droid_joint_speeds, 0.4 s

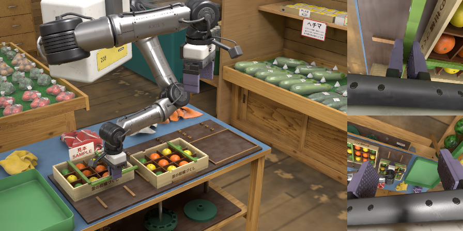R joints 117 51 -103 93 107 -97 42, 537 -314 608, 0 0 -100, 0 -100 0, 94. L joints 36 -3 -111 98 34 -87 -5, 138 -119 99, 0 0 -100, -88 47 0, 11. Torso joints 565. Base. Camera 901 -1306 1019, -36 82 -44, 92 40 0

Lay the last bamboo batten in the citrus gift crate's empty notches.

[0.00, 0.00, 0.00, 0.00, 0.00, 0.00, 0.00, 0.00, -0.20, 0.57, 0.37, 0.38, -0.25, -0.10, 0.92, 1.00, 0.000, 0.000, 0.000, 0.000]
